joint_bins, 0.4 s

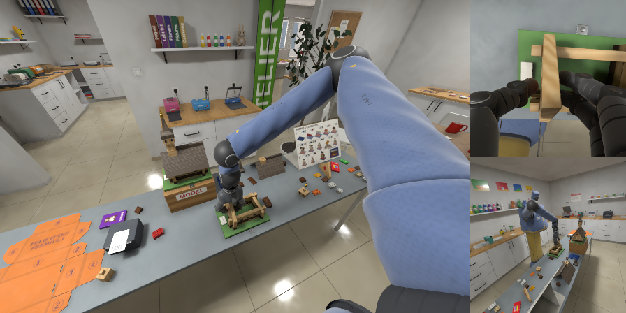R joints 109 26 -126 130 -61 -12 -92, 583 -104 111, 16 -2 -99, 17 -98 5, 24, tips 0 -25 176, 15 22 178, -15 22 178. Torso joints 678. Base. Camera 141 -24 767, 77 -18 -61, -23 -97 0

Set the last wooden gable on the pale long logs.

134 129 132 131 125 135 130 46 128 127 128 128 130 128 128 130 128 128 128 128 128
